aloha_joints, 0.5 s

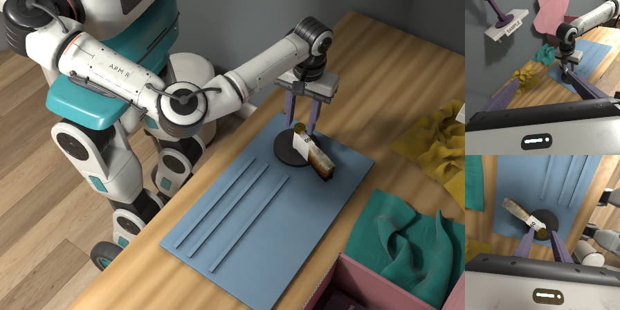R joints 71 0 -75 70 -113 97 156, 487 40 103, 0 0 -100, -100 1 0, 44. L joints 31 57 14 131 -91 92 -9, 438 252 387, 62 -51 -60, -73 -65 -20, 128. Torso joints 385. Camera 728 -759 1041, -29 54 -79, 89 46 0
[0.541, 0.987, 0.238, 2.280, -1.588, 1.603, -0.151, 1.00, 1.245, 0.008, -1.311, 1.217, -1.969, 1.686, 2.728, 0.34, 0.385]

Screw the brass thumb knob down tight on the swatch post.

[0.539, 0.986, 0.240, 2.279, -1.589, 1.603, -0.152, 1.00, 1.277, 0.221, -1.162, 1.516, -1.863, 1.730, 2.774, 0.34, 0.385]
